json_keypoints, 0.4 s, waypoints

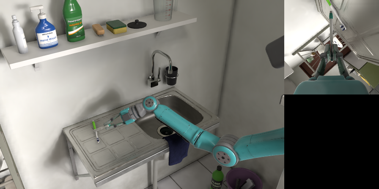R 1076 436 935, 38 82 -42, -62 -10 -78, 9. Camera 87 851 1790, 71 -44 -54, -54 -84 -2
{"arm": {"points": [1029.9, 336.6, 985.4, 1085.1, 437.0, 946.7, 1067.1, 434.0, 924.2]}}

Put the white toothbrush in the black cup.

{"arm": {"points": [1012.1, 273.4, 984.8, 1061.4, 375.1, 943.1, 1048.9, 372.6, 927.3]}}
